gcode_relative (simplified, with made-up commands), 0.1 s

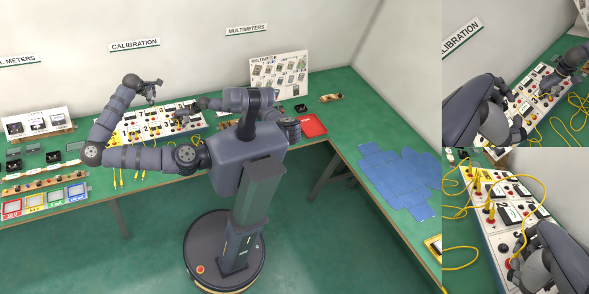R 546 116 67, -17 28 -94, 73 68 7, 1, tips 16 34 106, 19 56 110, 6 45 63, -10 43 56, -22 42 51. L 468 247 372, -7 -19 -98, -93 37 -1, 14, tips 17 -26 106, 17 -67 108, 6 -43 74, -10 -40 66, -21 -39 59. Base. Camera -568 426 1343, 55 -30 -78, -38 -92 8

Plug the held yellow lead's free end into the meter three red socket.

T1 G91 G1 X0.3 Y0.5 Z3.8 A0.1 B-0.2 C0.0 S0.0
T1 M100 (thumb) 0.0 -1.0 1.1
